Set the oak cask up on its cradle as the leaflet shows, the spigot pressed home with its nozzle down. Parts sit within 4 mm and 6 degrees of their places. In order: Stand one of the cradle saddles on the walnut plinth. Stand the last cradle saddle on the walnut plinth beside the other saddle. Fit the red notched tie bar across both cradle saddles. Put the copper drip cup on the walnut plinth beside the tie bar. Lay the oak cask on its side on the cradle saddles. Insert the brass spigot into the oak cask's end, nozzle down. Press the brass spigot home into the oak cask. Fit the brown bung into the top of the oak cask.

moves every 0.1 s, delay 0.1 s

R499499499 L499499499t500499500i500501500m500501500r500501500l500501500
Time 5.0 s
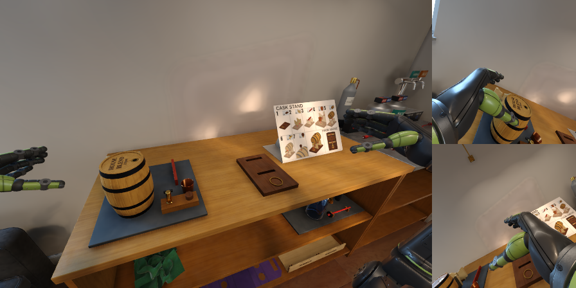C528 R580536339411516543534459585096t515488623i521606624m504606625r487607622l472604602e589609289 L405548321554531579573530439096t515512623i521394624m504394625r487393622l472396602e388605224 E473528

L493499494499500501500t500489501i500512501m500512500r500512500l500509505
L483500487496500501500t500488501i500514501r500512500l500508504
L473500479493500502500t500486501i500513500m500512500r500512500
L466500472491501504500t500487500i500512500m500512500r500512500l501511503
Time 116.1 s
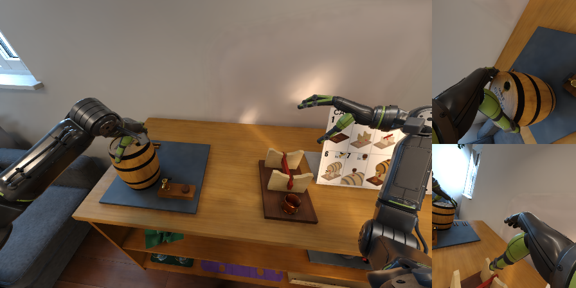C541 R569567354434572522457440567096t515488623i521605624m504606625r488607622l472603603e595601281 L425589354467594509476501403096t516522618i521384617m504383618r487386618l472390599e389572272 E487541

L499500498500500500500
L499501498500503500500
L499501498500507500500
L499501497500512500500t498467508
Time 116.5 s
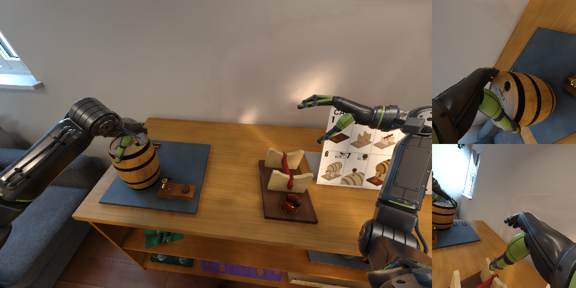C541 R569567354434572522457440567096t515488623i521605624m504606625r488607622l472603603e595601281 L425589354467594510474501403096t517523617i521384618m504384619r487387618l472392600e389572272 E487541

L497501497500516500500
L497501497501518500500t494467508
L497501497501518500500t492467508
L498501497500519500500
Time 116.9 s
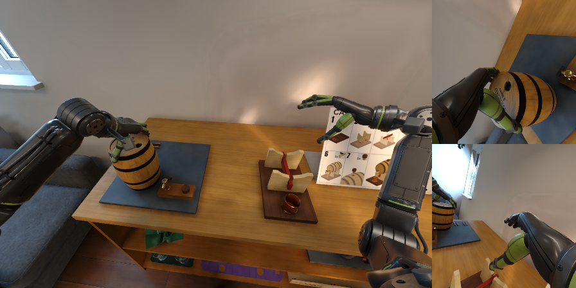C541 R569567354434572522457440567096t515488623i521605624m504606625r488607622l472603603e595601282 L425589353469594516455500411096t519524617i521385618m503384620r487388619l472392600e386572269 E487541

L498501498500520499500
L498501498500519499500t492467508i501524507m502515503
L498501497500519500500
L498501497501519500500
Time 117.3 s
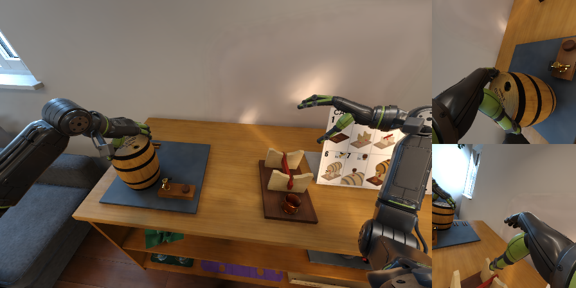C541 R569567354434572522457440567096t515488623i521605624m504606625r488607622l472603603e596601281 L425589353475594523433501426096t517524617i521385618m503384620r487388618l472392600e384572266 E487541

L497501497500519500500t493468507e497497497
L497501498500519500500
L497501499500520501500
L498501498500520501500
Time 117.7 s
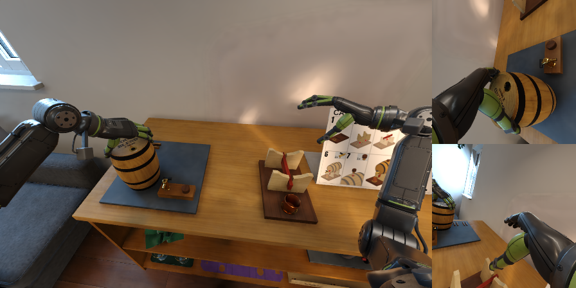C541 R569567354434572522457440567096t515488623i521605624m504606625r488607622l472603603e595601281 L424589353482594529416501446096t516524617i521385618m504384620r487387618l472392600e383572265 E487541

L498501498500519500500t493470507i500525507m502516503r502508502
L498501498500515500500
L498501498500511500500
L499501499500507500500
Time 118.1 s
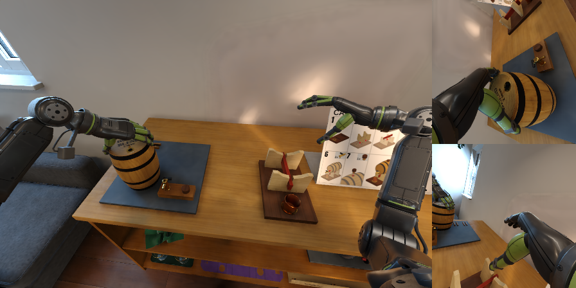C541 R569567354434572522457440567096t515488623i521605624m504606625r488607622l472603603e595601281 L424589353489594533406501467096t516524617i521385618m504384620r488387618l472392600e383571266 E487541

hold
Lt492471507m501517503
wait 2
Lt496478507i499517506m501512503r500506502
Lt498494502i500505502m500503501r500502501
Lt497501499i500499499m500499499r500499499l500499499
Lt503504498i500497498m500497498r500497498l500497497
